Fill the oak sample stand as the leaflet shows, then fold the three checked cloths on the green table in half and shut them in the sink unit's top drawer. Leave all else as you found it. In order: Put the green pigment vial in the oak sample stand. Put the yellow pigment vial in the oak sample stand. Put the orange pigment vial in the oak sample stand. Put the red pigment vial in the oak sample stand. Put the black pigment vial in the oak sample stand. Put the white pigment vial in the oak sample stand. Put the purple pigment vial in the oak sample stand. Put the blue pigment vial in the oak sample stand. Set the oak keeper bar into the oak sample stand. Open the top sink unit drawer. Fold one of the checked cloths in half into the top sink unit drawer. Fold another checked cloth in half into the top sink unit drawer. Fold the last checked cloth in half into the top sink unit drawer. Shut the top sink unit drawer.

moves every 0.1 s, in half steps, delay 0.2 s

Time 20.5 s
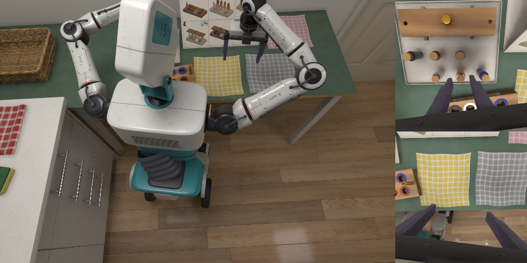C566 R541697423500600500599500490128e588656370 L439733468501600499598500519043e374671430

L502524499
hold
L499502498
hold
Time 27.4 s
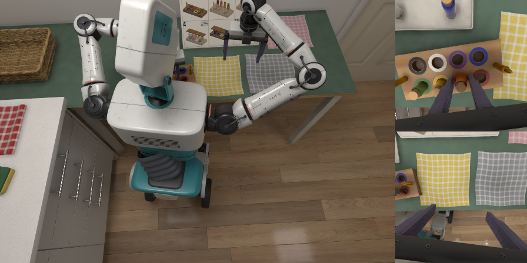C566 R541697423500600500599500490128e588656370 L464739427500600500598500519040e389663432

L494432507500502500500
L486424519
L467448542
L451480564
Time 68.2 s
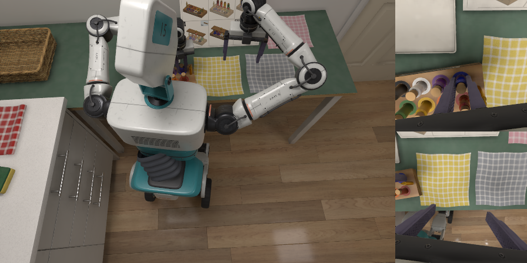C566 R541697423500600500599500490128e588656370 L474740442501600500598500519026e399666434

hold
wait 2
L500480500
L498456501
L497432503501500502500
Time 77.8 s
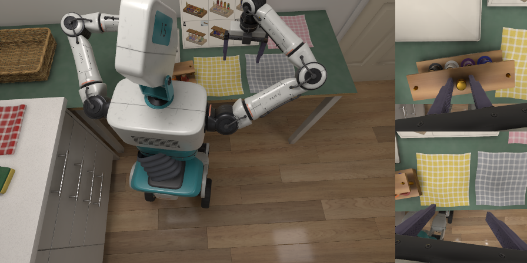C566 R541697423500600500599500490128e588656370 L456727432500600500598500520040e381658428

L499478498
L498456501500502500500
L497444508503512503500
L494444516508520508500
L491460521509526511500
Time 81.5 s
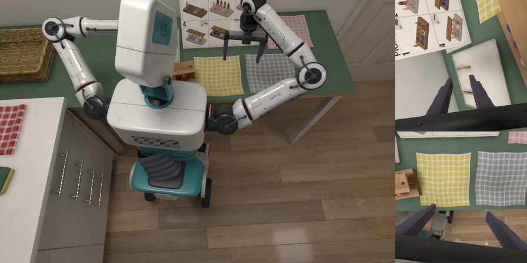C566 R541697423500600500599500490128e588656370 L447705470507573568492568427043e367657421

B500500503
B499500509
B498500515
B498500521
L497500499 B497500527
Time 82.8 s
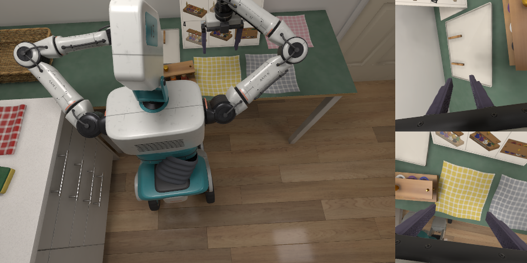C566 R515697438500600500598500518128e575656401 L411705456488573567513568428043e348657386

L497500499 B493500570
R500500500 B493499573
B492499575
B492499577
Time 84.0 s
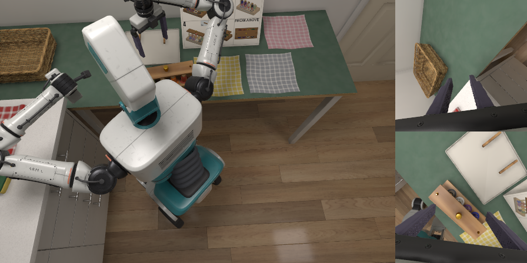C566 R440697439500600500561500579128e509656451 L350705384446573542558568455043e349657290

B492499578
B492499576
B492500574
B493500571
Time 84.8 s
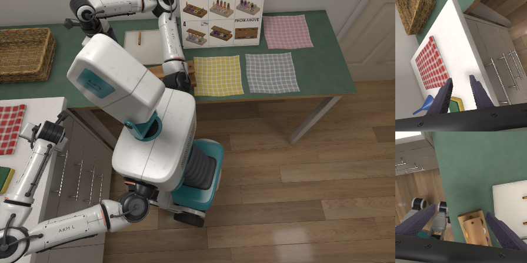C566 R400697413500600500520500598128e457656454 L344705323433573514572568485043e385657239

R501500502 L498500501 B495500550
B495500545
B496500540
L501500502 B496500535
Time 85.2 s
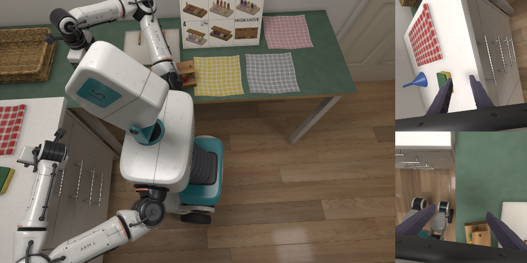C566 R389697400500600500504500600128e439656450 L348705303432573503573568497043e402657226

B497500529
B498500523
B498500518
R501500502 L499500503 B499500512
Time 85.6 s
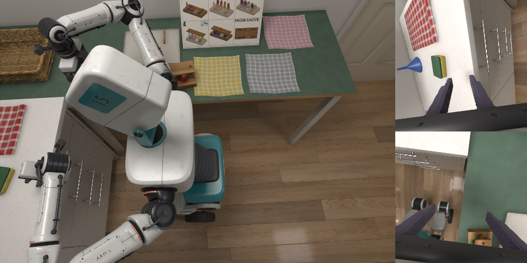C566 R384697392500600500495500600128e429656446 L352705291432573496573568504043e413657220

hold
B495500501
B484500500
B471500500
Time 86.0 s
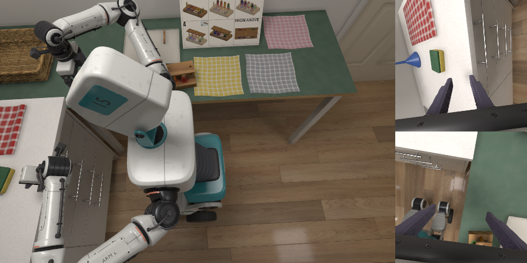C566 R383697390500600500492500600128e427656445 L354705289432573495573568505043e416657219

B459500500
B450500500
B444500500
B441500500
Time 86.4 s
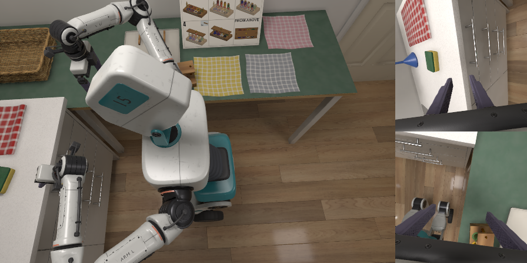C566 R400697391500600500492500600128e444656446 L371705290432573495573568505043e433657220

B441500500
B444500500
B451500500
B461500500
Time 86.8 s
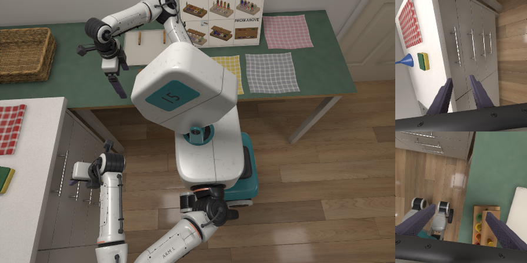C566 R427697393500600500492500600128e470656448 L397705292432573495573568505043e459657222

B473500500
B486500500
hold
hold
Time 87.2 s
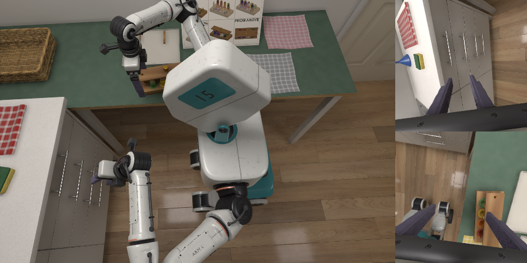C566 R440697394500600500492500600128e484656449 L411704293432573495573568505043e473657223

hold
hold
hold
hold
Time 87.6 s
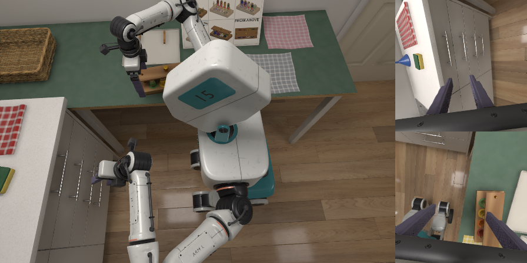C566 R439697394500600500492500600128e483656449 L410705293432573495573568505043e472657223

L483512507501500502500
L462524513500500504497
L444538521498500505500
L431546527499500507500
L423550528499502509500
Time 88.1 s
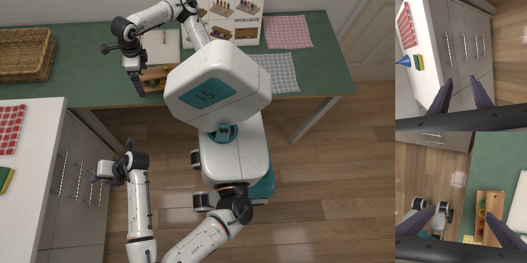C566 R439697394500600500492500600128e483656449 L404708295431572494572569505043e468660227

L423550530502502510500
L423550530502500510500e466530538
L423550530499500509497e467530542
L423550528499502509500e468536543
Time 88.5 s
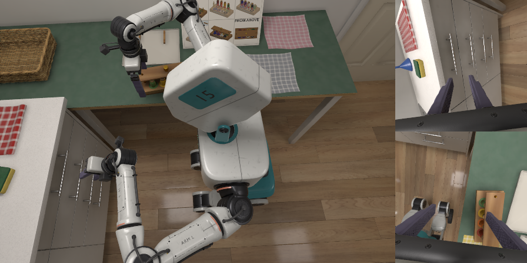C566 R439697394500600500492500600128e483656449 L388720301427568495568573505040e459667235

L422552526499502509500e472538542
L422552520501502508500e475544539
L425554512e479542537
L432550504502500504500
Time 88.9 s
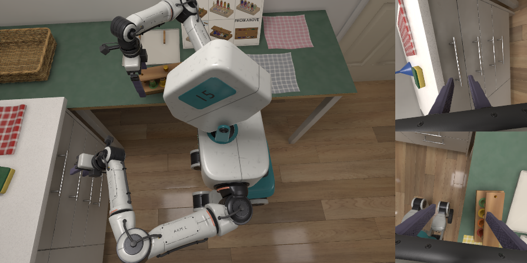C566 R439697394500600500492500600128e483656449 L370731308423564494564577504037e453676245

L442542500
L460530497
L478518498
L488508498
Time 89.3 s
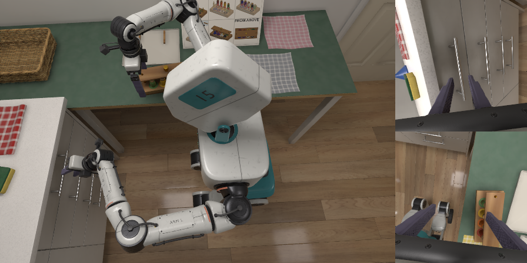C566 R439697394500600500492500600128e483656449 L356742309422563494563578505037e450683252

hold
hold
hold
L494504500
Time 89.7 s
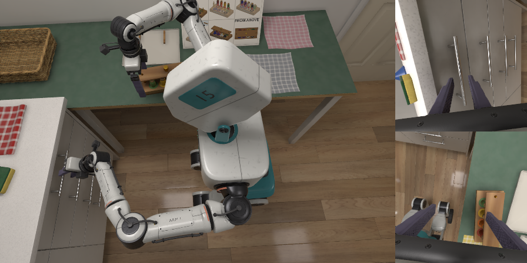C566 R439697394500600500492500600128e483656449 L354743308422562495562578504037e450684252

L487510499500500500497
L480518498498500501497
L475522497
L473520498
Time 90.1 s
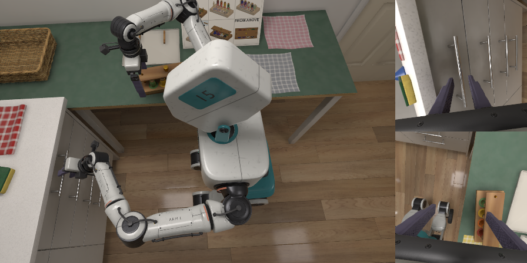C566 R439697394500600500492500600128e483656449 L351746308422562495562578504037e449686254

L478516498
L485512500
L491506499
L496504502
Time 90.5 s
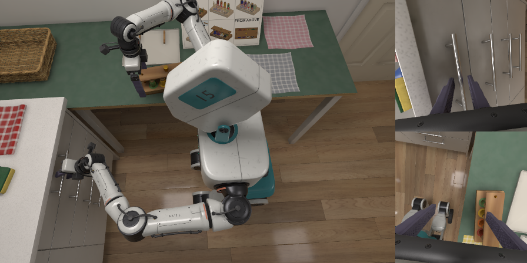C566 R439697394500600500492500600128e483656449 L346749308422562494562578504034e448689258

hold
L500500500
hold
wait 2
L500500500500500500466
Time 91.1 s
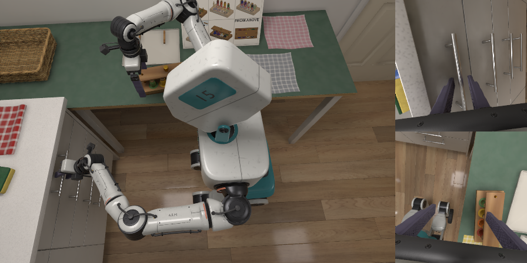C566 R439697394500600500492500600128e483656449 L346750308422562494562579504034e448690258

hold
hold
hold
hold
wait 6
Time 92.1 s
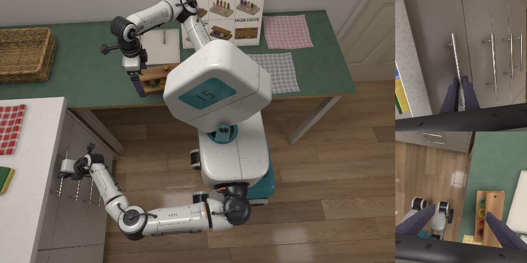C566 R439697394500600500492500600128e483656449 L346750308422562494562579504012e448690258

hold
L502500499
L506500500
L511500500
L515500500
L518500501
L520500502
L525500503
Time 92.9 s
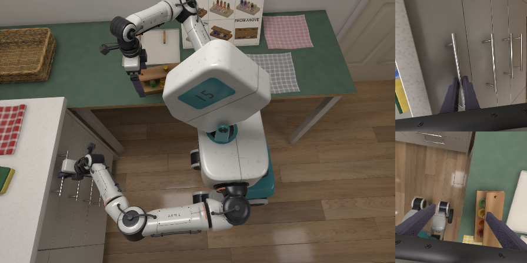C566 R439697394500600500492500600128e483656449 L346750308421561494561579504012e448690257

L527500502
L522500502
hold
hold
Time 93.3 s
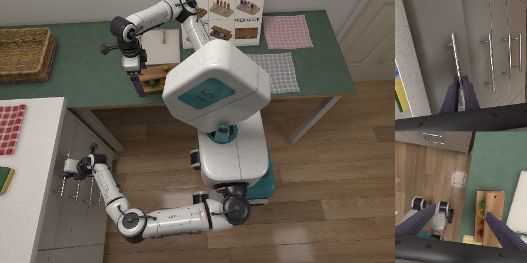C566 R439697394500600500492500600128e483656449 L349750308421561494561579504012e449689256

hold
L515500500e502486495
L527500502e504486488
L545500503e506488478
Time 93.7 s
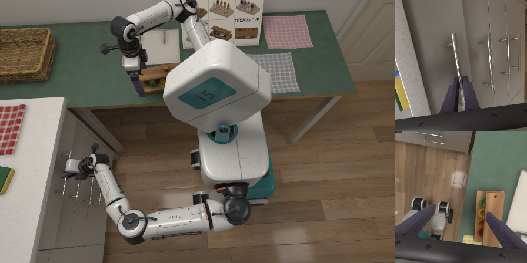C566 R439697394500600500492500600128e483656449 L350750308421561494561579504012e449688255

L556500505
L561502505
L562502504
L562502504
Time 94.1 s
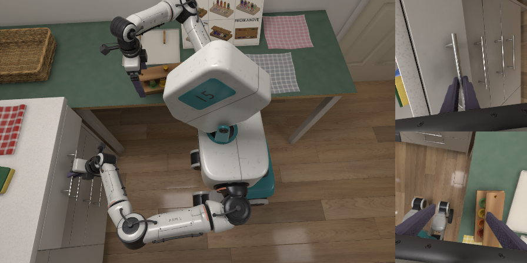C566 R439697394500600500492500600128e483656449 L359750309421561495561579504012e450686250

L562502504
L562502504
L562502504e504488490
L562502504
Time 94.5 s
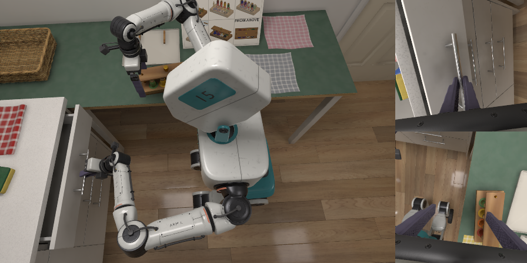C566 R439697394500600500492500600128e483656449 L373750310421561495561579504012e451685246

L562502504
L562502504
L561502505
L561502505
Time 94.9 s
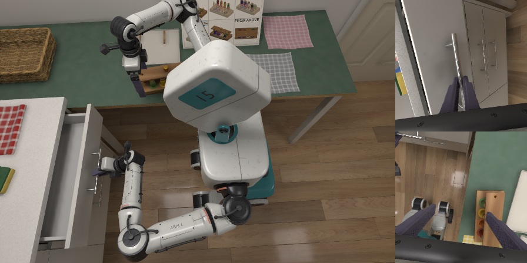C566 R439697394500600500492500600128e483656449 L385750310421561495561579504012e452684244

L561502505e500492500
L556502505
L550502505
L534502503
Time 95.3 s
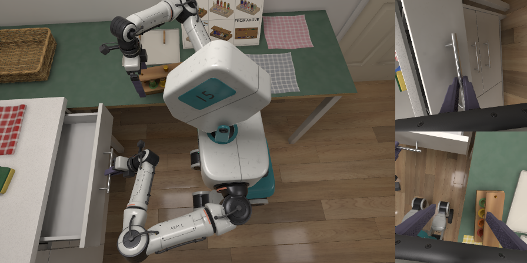C566 R439697394500600500492500600128e483656449 L400750311421561495561579504012e452683244

L520502502
L510502502
hold
hold
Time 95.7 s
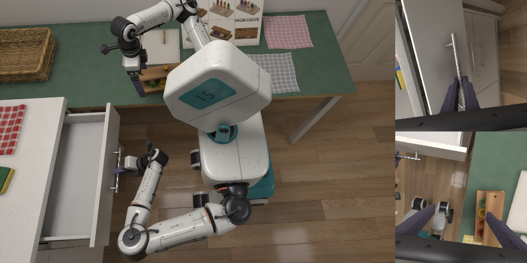C566 R439697394500600500492500600128e483656449 L406750312421561494561579504012e452684245

hold
L507502501
L512502502
L516502502
L516502502
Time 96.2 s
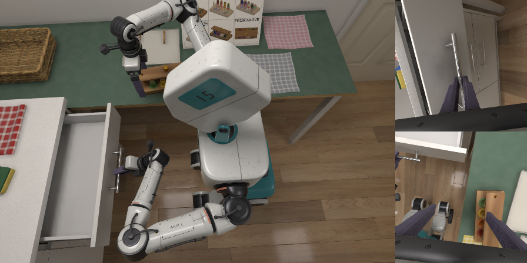C566 R439697394500600500492500600128e483656449 L407750312421561494561579504012e452684245

L514502503
L514502503
L514502503
L514502503
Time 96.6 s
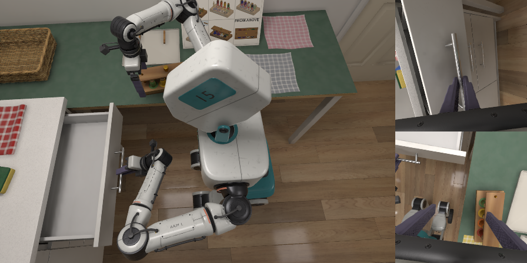C566 R439697394500600500492500600128e483656449 L410750312421561494561579504012e451684245

L514502503
L514502503
L514502503
L514502503
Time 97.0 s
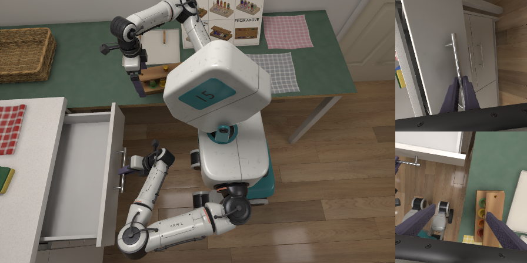C566 R439697394500600500492500600128e483656449 L412750312421561494561579504012e451684246

L514502503
L514502503
L514502503
L514502503
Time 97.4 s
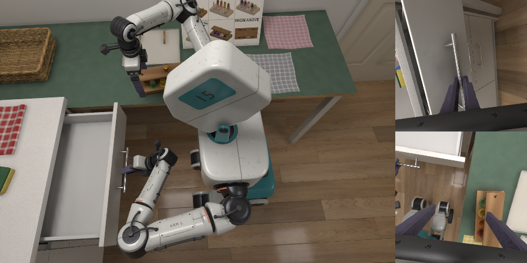C566 R439697394500600500492500600128e483656449 L414750312421561494561579504012e451685247

L514502503
L515502505
L515502505
L515502505e497494503
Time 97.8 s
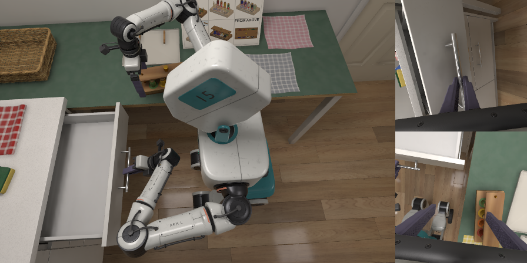C566 R439697394500600500492500600128e483656449 L417750312421561494561579504012e451685247

L514502503
L515502505
L515502505
L515502505
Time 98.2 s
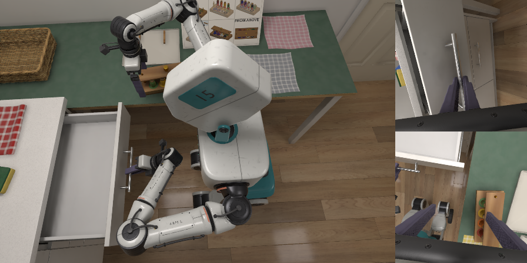C566 R439697394500600500492500600128e483656449 L419750312421561494561579504012e450685249

L515502505
L515502505
L515502505
L515502505
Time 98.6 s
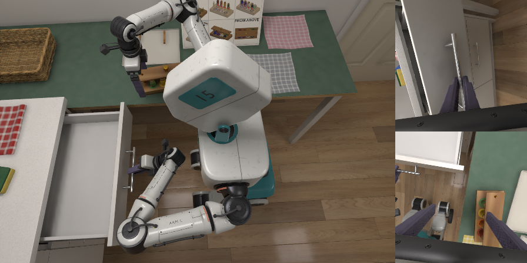C566 R439697394500600500492500600128e483656449 L422750313421561494561579504012e450685250

L515502505
L513502505
L513502505
L513502505
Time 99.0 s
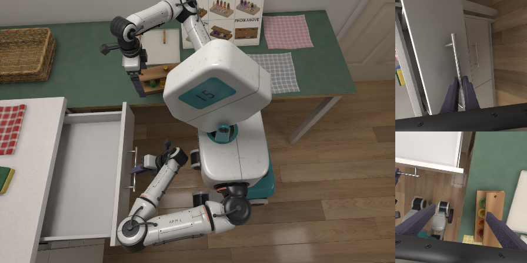C566 R439697394500600500492500600128e483656449 L425750313421561494561579504012e450686251

L515502505
L515502505
L515502505e498498505
L513502505e498492512
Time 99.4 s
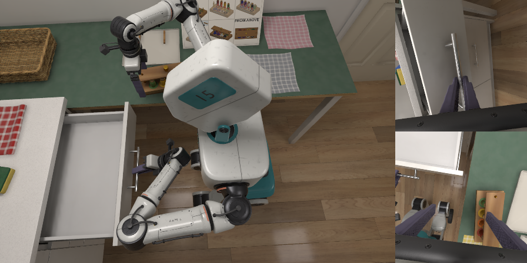C566 R439697394500600500492500600128e483656449 L427750313421561494561579504012e449686252

L513502505e498492510
L515502505e498494510
L515502505e498494512
L515502505e498494512
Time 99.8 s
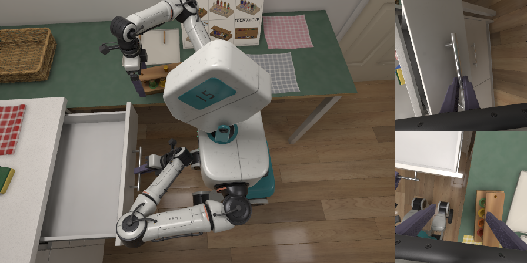C566 R439697394500600500492500600128e483656449 L429750313421561494561579504012e449685253

L513502505e498496512
L513502505e499498507
L515502505e499496507
L515502505e498492512
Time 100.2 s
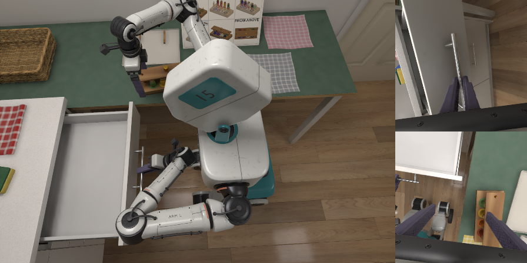C566 R439697394500600500492500600128e483656449 L432750313421561494561579504012e449683256

L515502505e498492510
L513502505e498492512
L510502504e499494509
hold
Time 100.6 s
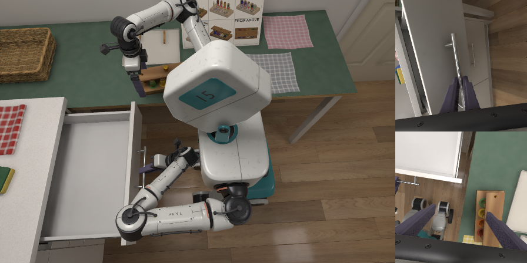C566 R439697394500600500492500600128e483656449 L434750313421561494561579504012e449682258

hold
hold
L500500500500500500500
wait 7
L500500500500500500522
hold
hold
hold
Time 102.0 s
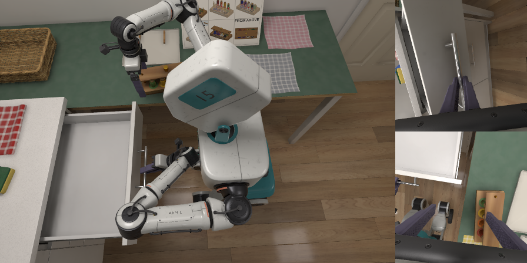C566 R439697394500600500492500600128e483656449 L435750313421561494561579504012e449681259

hold
hold
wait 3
L507498501501500491500e503488492
L518494506503500481500e506474484
